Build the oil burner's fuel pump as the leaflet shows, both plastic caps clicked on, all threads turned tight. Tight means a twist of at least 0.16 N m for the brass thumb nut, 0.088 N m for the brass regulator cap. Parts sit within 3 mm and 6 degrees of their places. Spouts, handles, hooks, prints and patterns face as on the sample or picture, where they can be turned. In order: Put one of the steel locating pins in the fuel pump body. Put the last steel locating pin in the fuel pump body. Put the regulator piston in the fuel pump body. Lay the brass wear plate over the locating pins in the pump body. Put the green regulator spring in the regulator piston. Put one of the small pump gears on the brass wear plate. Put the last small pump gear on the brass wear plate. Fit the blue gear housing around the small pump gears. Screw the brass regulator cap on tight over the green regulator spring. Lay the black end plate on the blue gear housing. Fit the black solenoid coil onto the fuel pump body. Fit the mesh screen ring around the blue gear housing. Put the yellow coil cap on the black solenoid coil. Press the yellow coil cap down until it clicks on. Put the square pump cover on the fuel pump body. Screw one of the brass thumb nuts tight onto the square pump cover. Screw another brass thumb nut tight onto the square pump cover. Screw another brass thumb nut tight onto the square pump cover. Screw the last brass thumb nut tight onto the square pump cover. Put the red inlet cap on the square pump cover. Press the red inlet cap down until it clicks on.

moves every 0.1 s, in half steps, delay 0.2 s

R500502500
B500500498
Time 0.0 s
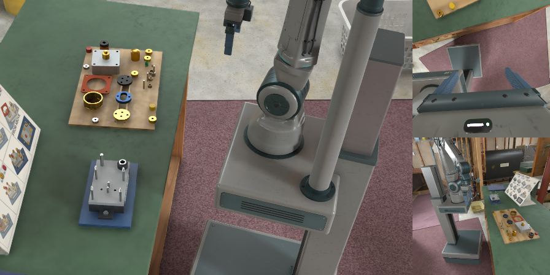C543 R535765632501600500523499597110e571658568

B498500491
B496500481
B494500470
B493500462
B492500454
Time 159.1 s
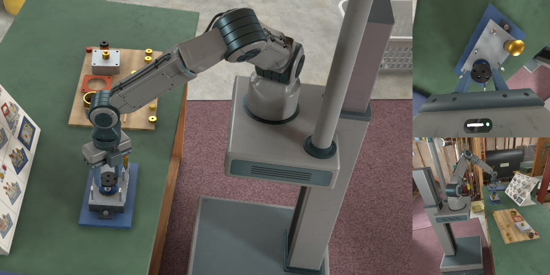C543 R457802524500600500579500561048e529693532

R501502502
hold
R498508501
R498512501
R500516500
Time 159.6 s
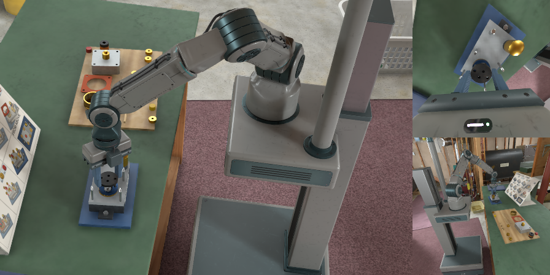C543 R457802524500600500580500561048e529693532

R500514500
R500512500
R500512500
R501516502e502508493
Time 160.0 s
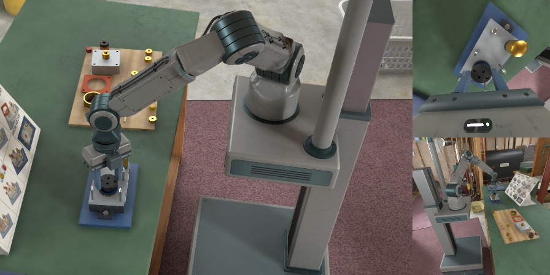C543 R457805524500600500579500561048e528694532

R500516500
R500510500
R500504500
hold
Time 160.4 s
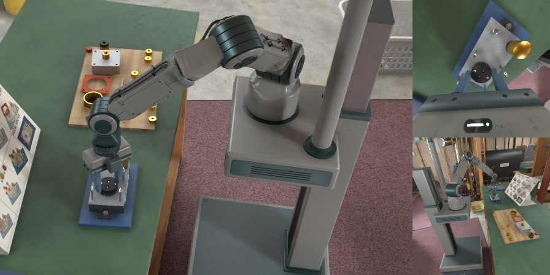C543 R457807524500600501580500561048e528696530

hold
R500502500500500500506
hold
hold
hold
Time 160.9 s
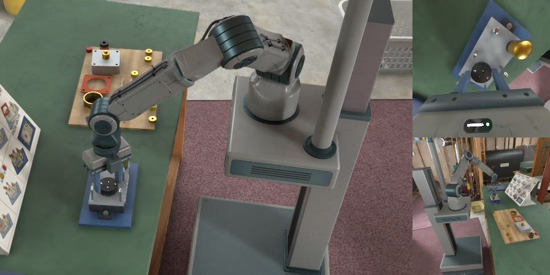C543 R457807524500600500579500561054e527696530

R501494502
R501482502
R499460509500498500500
R496436523
R492428550500496500497
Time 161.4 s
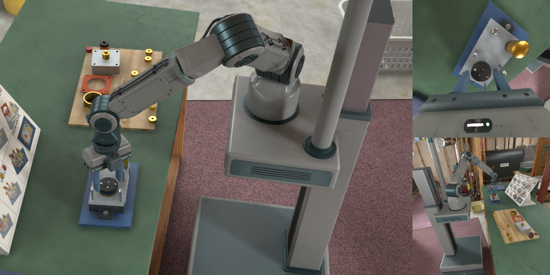C543 R457805524500600500579500561054e528695531

R490434578500496500500
R486450601500494500497
R483464611e491464550
R482478615500496500497e485472548
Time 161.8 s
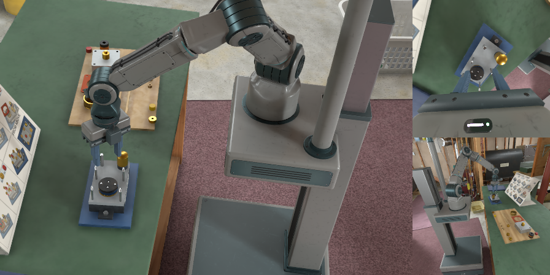C543 R456791536500600500578500563048e530687538

R485488616500494500500e479478548
R483492619500494500500
R483496619500496500500
R483502617502496499500
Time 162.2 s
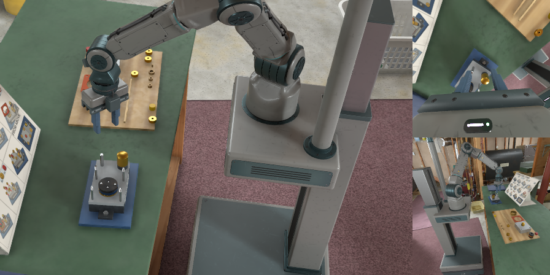C543 R452786559500600500575500566045e527681549

R483506617502494499500
R481508618
R481508618501496502500e459504545
R483510617501494502500e457508545
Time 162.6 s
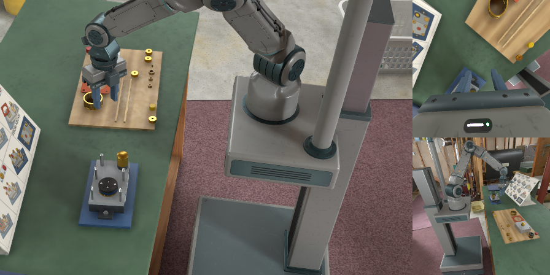C543 R449786583500600500573500569045e519679559

R483514617500494500500e456512548
R483516617500496500500
R483516617500496500500
R482516615501496502500
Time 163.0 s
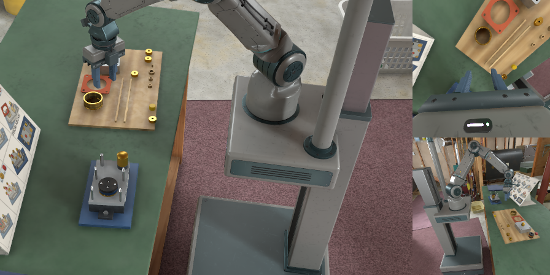C543 R446788607500600500570500571045e510681568

R482518615501494502500
R483522617
R483522617500494500500e455534563
R483524617
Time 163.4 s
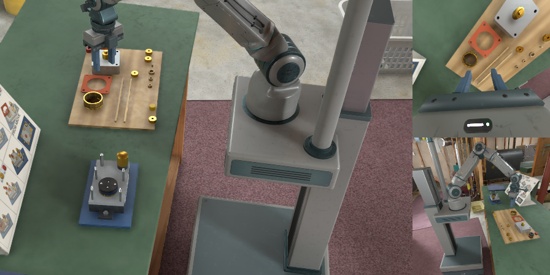C543 R442791631500600500568500573045e500685581

R482524615500496500500
R484526614502496499500
R484526614503494501500
R484528614501494502500
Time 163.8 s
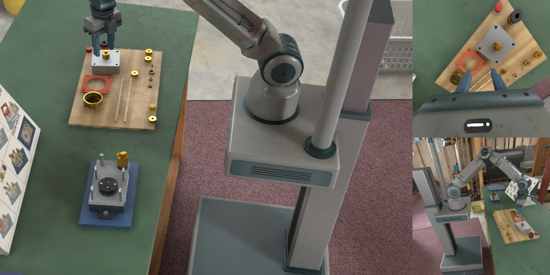C543 R439796654500600499566500575045e491693596

R484530614501494502500e474556582
R484530604500496500500
R486528586500496500500
R492524565
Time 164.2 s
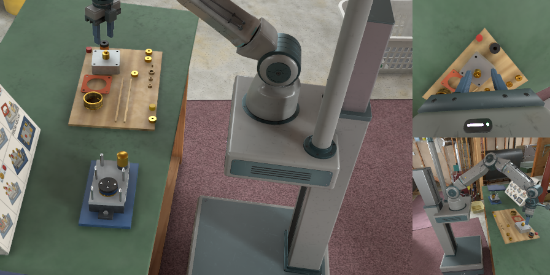C543 R436801677500600500562500578045e485704612

R494520543501498502500
R496514523
R498510511
hold
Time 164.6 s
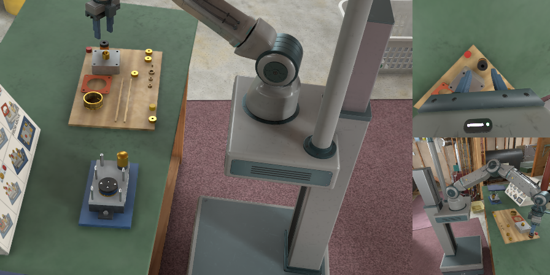C543 R434806689500600500561500579045e482713624

hold
hold
R500502500
R500504500
R500514500
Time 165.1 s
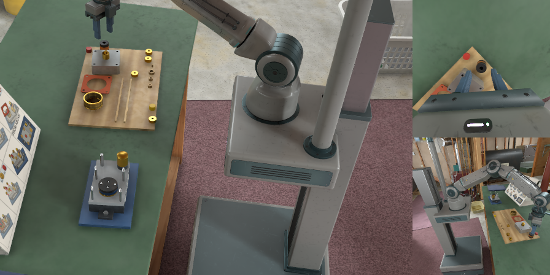C543 R434806690500600500561500579045e482714625

R502526499
R502544499
R502552499
R502548499
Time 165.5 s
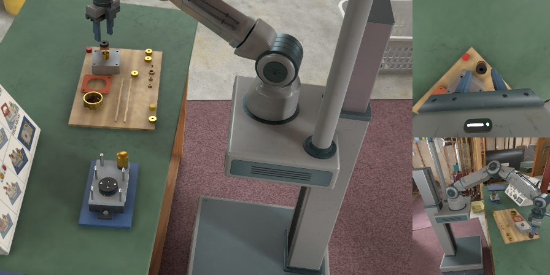C543 R434810690500600500561500579045e482715626

R500532500
R500518500
R500510500
hold
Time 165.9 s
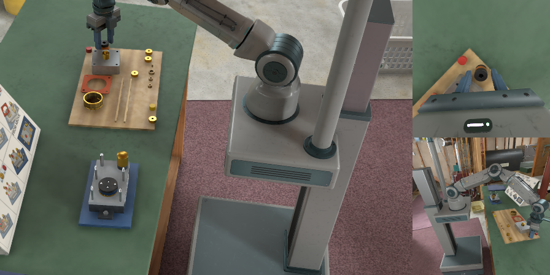C543 R434818690500600500561500579045e480719627

hold
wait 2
R500502500500500500497
hold
R500502500500500500497
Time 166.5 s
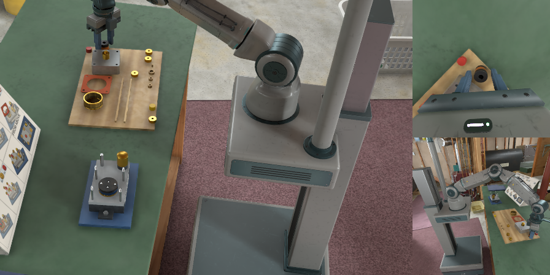C543 R434818690500600500561500579045e480720627

hold
R500502500500500500497
hold
R500502500500500500497
